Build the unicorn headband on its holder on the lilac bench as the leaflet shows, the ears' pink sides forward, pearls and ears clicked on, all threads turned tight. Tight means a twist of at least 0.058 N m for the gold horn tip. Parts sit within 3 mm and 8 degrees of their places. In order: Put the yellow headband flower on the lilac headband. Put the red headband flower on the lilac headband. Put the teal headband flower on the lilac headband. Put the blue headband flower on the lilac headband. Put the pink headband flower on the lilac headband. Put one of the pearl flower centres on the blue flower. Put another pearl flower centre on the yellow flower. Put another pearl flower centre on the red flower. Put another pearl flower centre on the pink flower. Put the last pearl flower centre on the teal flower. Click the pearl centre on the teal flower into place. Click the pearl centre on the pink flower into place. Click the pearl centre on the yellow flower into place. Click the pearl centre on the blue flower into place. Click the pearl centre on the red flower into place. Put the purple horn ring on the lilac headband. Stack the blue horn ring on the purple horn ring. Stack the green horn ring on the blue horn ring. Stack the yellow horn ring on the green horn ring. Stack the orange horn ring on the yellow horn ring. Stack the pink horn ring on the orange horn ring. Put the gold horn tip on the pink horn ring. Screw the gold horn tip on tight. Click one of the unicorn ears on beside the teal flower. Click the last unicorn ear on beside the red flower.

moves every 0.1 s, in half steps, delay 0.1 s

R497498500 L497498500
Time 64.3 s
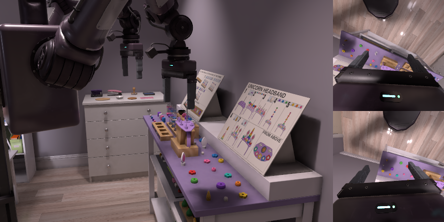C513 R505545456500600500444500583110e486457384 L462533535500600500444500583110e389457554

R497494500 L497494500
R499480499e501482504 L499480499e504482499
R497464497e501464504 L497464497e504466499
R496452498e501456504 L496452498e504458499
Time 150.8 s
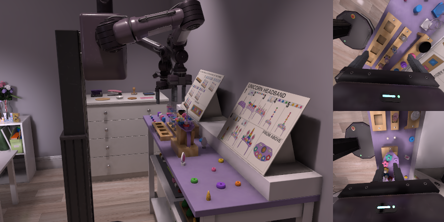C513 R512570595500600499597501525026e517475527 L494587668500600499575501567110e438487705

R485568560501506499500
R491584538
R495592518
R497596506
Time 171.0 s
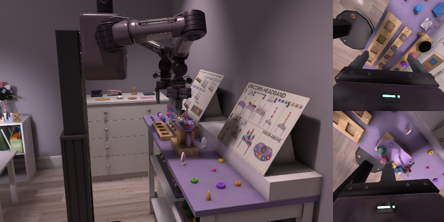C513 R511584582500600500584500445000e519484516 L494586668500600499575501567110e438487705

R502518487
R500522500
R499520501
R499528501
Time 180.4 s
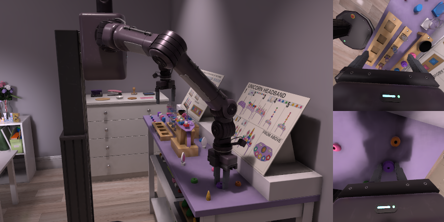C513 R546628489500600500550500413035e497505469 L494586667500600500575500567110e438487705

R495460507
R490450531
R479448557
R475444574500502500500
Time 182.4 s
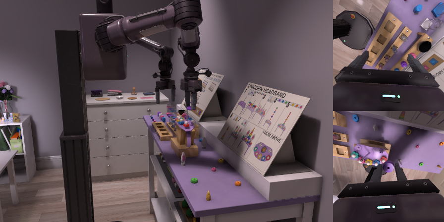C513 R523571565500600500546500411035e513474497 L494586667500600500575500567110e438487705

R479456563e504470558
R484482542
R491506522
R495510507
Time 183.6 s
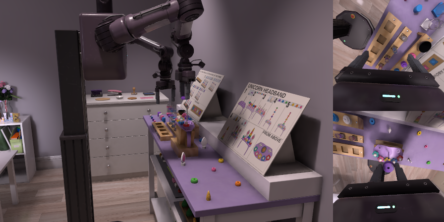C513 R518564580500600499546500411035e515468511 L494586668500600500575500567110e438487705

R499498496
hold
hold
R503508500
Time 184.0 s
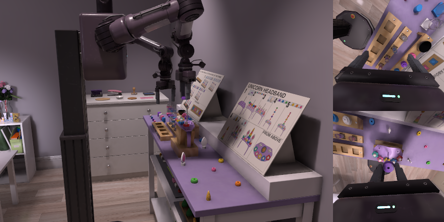C513 R518564580500600499546500411035e515468511 L494586667500600500575500567110e438487705

R508516503
R511520503
R510518502501500499500
R504516502
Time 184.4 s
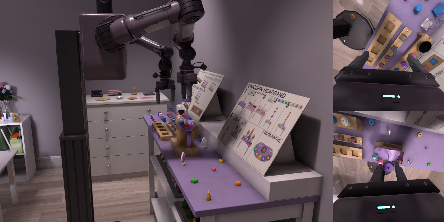C513 R520567581500600499546500411035e515470513 L494586668500600500575500567110e438487705

R499514499
R497514497
R497518497
R499532499
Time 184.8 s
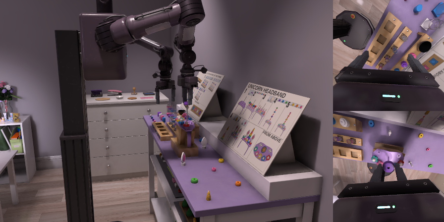C513 R521571581500600500546500411035e516472513 L494586667500600500575500567110e438487705

R500546497
R499552496
R497554497
R497554497
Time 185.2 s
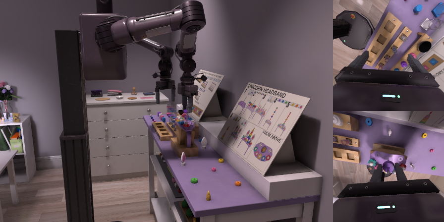C513 R521581581500600500546500411035e518477515 L494586668500600500575500567110e438487705

R497550497e505524514
R500532497
R500512497500500500510
R499502499500500500508
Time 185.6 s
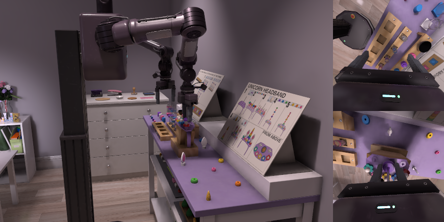C513 R521591581500600500546500411035e519482518 L494586668500600500575500567110e438487705

hold
hold
hold
R497498497
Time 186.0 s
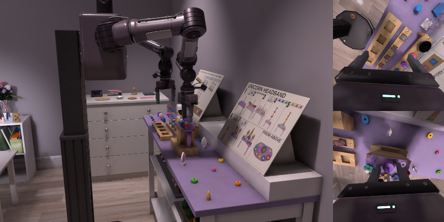C513 R521591581500600500546500411043e519483518 L494586667500600500575500567110e438487705

hold
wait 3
R499474499
R499446499500500500503
R497422497
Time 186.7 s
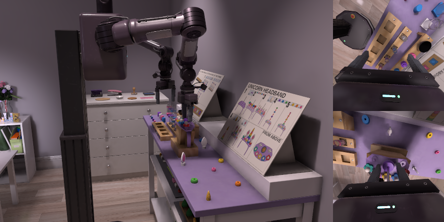C513 R521589581500600500546500411043e519482517 L494586667500600500575500567110e438487705

R499408499
R506424513501504499500
R516456532503506494500
R527500551503510492500
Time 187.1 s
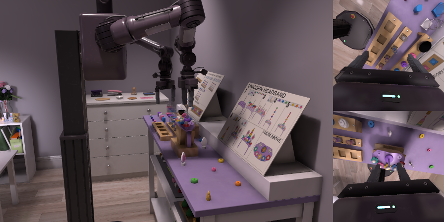C513 R521571583501600500545500410046e516473514 L494586667500600500575500567110e438487705

R535538565503512492500
R538560571505512490500e506536578
R538568571506512489500
R537572567505514487500
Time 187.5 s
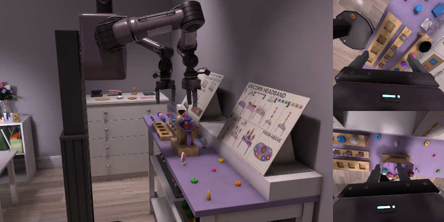C513 R529577596507600502537500407046e518477527 L494586668500600500575500567110e438487705

R534576561503512489500
R530584551503510492500
R528592537505508493500
R523598522503504494500
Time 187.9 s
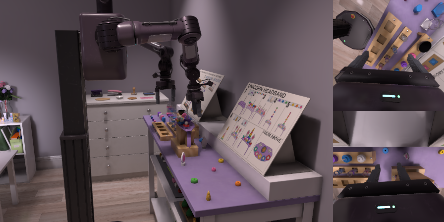C513 R537594610514599503528499404046e516489544 L494586668500600500575500567110e438487705

R516598512
R511582503
R507560499e484558518
R503532497
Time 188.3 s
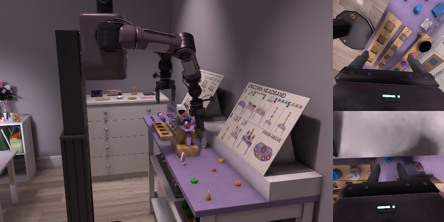C513 R541615615516599504526500404046e512504552 L494586668500600500575500567110e438487705

hold
R500498497
hold
R497502497
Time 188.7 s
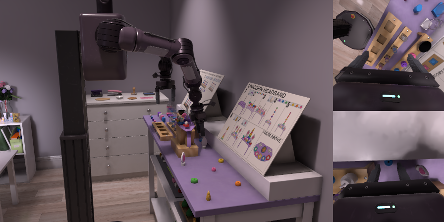C513 R542619615516599504527500404046e512508552 L494586667500600500575500567110e438488705

R501516499e490522507
R504530499e484540509
R504536499e480546510
R506534497e478542512
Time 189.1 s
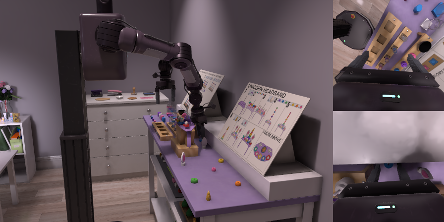C513 R543624615516599504527500404046e510513553 L494586668500600500575500567110e438487705

R503520497
hold
hold
R497498497501500499460
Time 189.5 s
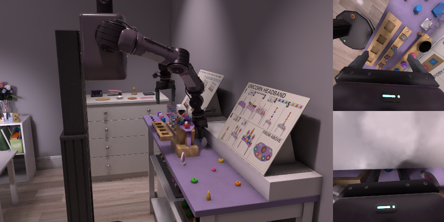C513 R544628615516599504527500404046e508518554 L494586668500600500575500567110e438487705

R497498497501500499460
R497498497500500500460
hold
hold
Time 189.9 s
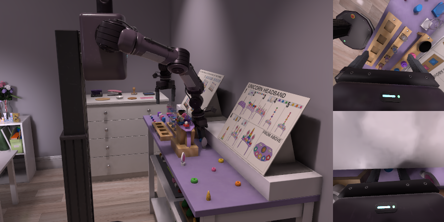C513 R544628615517598505527500404041e508518554 L494586667500600500575500567110e438487705

R497498497500500500466
hold
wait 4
R494474497
R490448495
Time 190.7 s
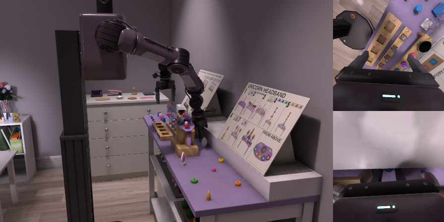C513 R544628615517599504527500404032e508518554 L494586667500600500575500567110e438487705

R490422492
R488406492
R489396494
R489394494
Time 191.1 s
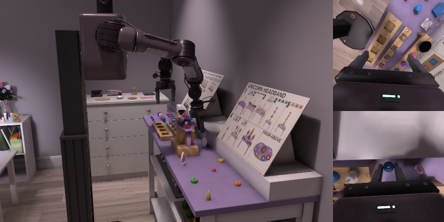C513 R542612614517598505527500404032e514508547 L494586667500600500575500567110e438487705

R485396487
R477402475500502500500
R468410459
R461420446499502501500e509442448
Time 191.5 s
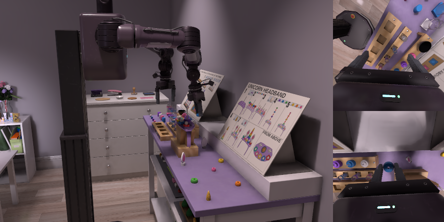C513 R538590612517598505526500403032e518496539 L494587668500600500575500567110e438487705

R456430434499504501500e502420449
R451438426e497422443
R448442425499504501500e491430440
R450444427e483424445
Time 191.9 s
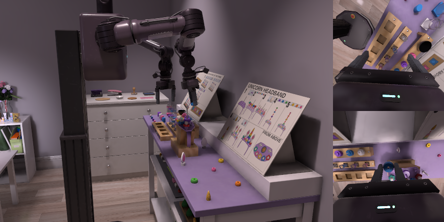C513 R529573598518598504524500403032e518480526 L494586667500600500575500567110e438488705

R454448429499504501500e477426445
R458458436e481454447
R469484455e492486461
R483508475500502503500e499504484
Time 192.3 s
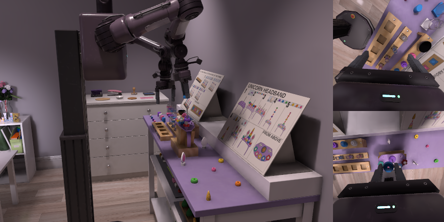C513 R519562584518598504522500402032e514466513 L494586667500600500575500567110e438487705

R492512488
R497504497500500500500
hold
hold
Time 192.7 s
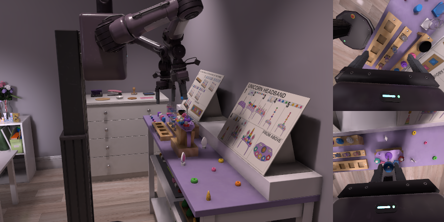C513 R517563581517599503521500402032e514466511 L494587668500600500575500567110e438487705

hold
hold
R506508497
R514516501
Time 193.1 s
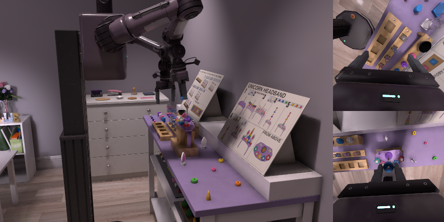C513 R517563581517599503521500402032e514466511 L494586667500600500575500567110e438487705

R517520501
R516518499
R507516499
R499516499
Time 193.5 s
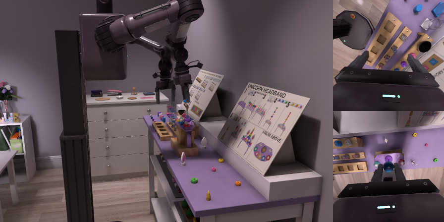C513 R521568581517599503521500402032e515469512 L494586668500600500575500567110e438487705

R497514497
R497518497
R499538499
R499558499
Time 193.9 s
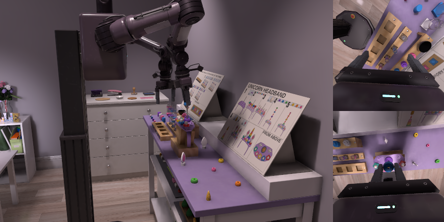C513 R521571581517599503521500402032e516471513 L494586667500600500575500567110e438487705

R499566499
R499562496
R499540496
R497516497501500499510
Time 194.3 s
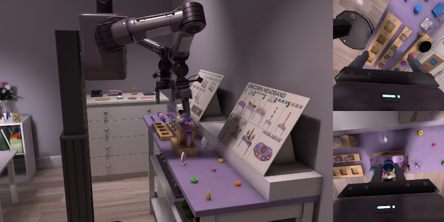C513 R521585581517599503521499402032e518479516 L494586668500600500575500567110e438487705

R497502497500500500508
R497498497500500500500
hold
hold
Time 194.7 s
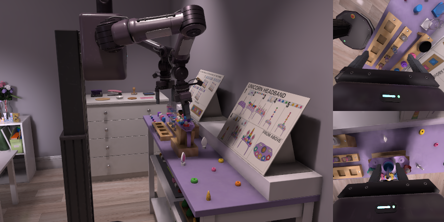C513 R521587581517598503521500402042e518481516 L494586667500600500575500567110e438487705

hold
hold
hold
R497476497e497484500
R499450499500500500504e493466493
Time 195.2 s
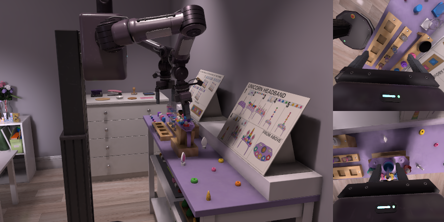C513 R521587581517599503521500402040e518481516 L494586667500600500575500567110e438487705

R499426499e489458485
R496412496e485454481
R497420481e483456470
R499446463500500503500
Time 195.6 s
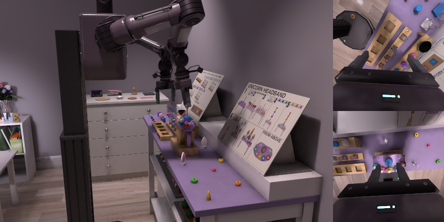C513 R521570581517598504521500402044e516472513 L494586668500600500575500567110e438487705

R501488439498500504500
R501524421498498504500
R501546415500498506500
R501556415500498506500
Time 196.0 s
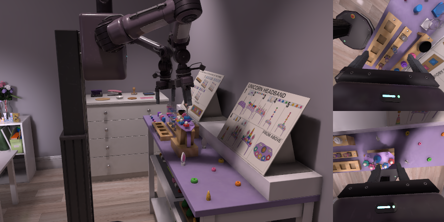C513 R521570567514599503522500402044e512470500 L494586667500600500575500567110e438487705

R501560415498498504500e480530437
R500558416498498504500e475538434
R500558416498498504500e469556428
R501560415498500504500e464566430
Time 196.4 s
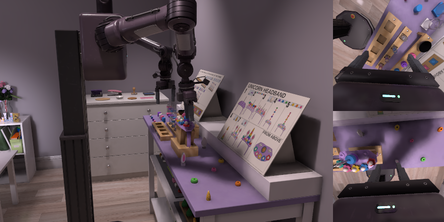C513 R521583548510599503524500403044e507478484 L494586667500600500575500567110e438488705

R501560415498500504500e459556437
R501560415498498504500e456548443
R500558416498498504500e457540450
R500560416498498504500e457532458
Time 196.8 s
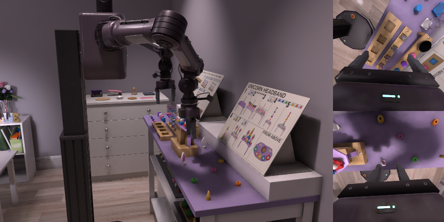C513 R522597530506600501524500403044e498490469 L494586667500600500575500567110e438487705

R501558418498498504500e458530463
R501556418498500504500e466522474
R499558419498498504500e473520482
R499556422498498504500e477522486
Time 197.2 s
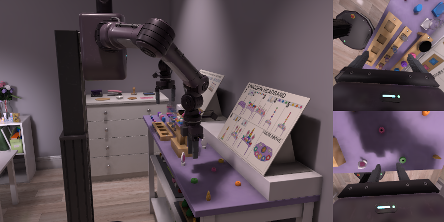C513 R522610511502600500525500403044e488497461 L494586667500600500575500567110e438487705

R500546435500500503500e483516491
R501532453e496506498
R500516476500500500500e500502500
hold
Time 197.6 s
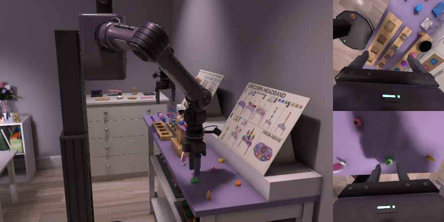C513 R522620498500600500526500403044e484500458 L494586667500600500575500567110e438487705

hold
hold
hold
hold
R497498503
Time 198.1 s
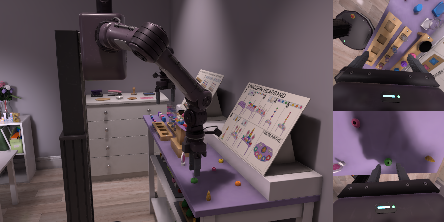C513 R522620498500600500526500403044e484500458 L494586667500600500575500567110e438487705

hold
hold
hold
R499516501
R499532501
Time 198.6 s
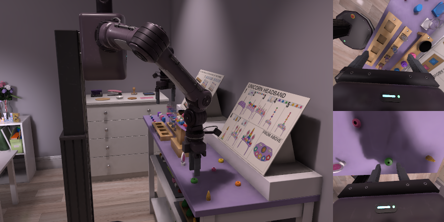C513 R522620499500600500526500403044e484500458 L494586667500600500575500567110e438487705

R499538501
R499536499
R497522500
hold
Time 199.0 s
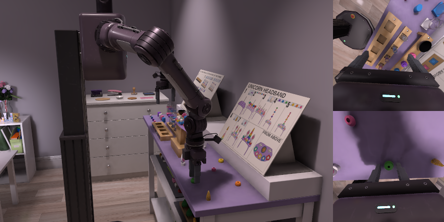C513 R522628499500600500526500403044e487503461 L494586667500600500575500567110e438487705

hold
R500498500500500500460
R500498500500500500460
R499498501500500500460
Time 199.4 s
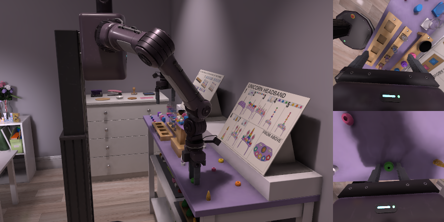C513 R522628499500600500526500403044e488504461 L494586667500600500575500567110e438487705

R497498500
hold
R499498499500500500467
hold
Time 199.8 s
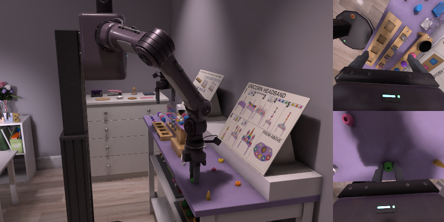C513 R522628499500600500526500403029e488503461 L494586667500600500575500567110e438487705

hold
hold
R497480503
R498458510
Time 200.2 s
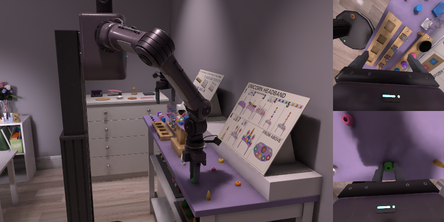C513 R522628499500600500526500403029e488503461 L494586667500600500575500567110e438487705

R497446532
R493444558
R495440575
R495438583499502501500e538488527
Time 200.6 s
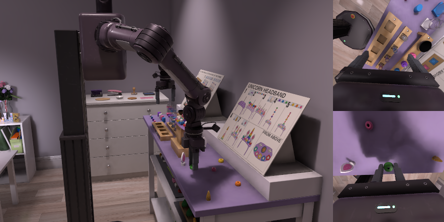C513 R522616508500600500526500403029e487501460 L494586667500600500575500567110e438487705

R495436583e542486532
R493436582500502500500e542484534
R492436583
R493434582
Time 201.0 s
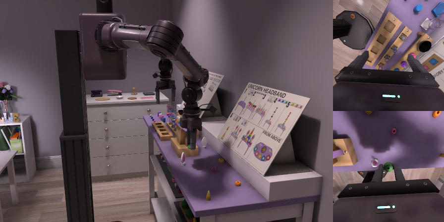C513 R521602526500600500524500403029e494497466 L494586667500600500575500567110e438487705

R493436582
R493436582500502500500
R493436582e548464564 Le504498499
R492436583501502501500e545440573
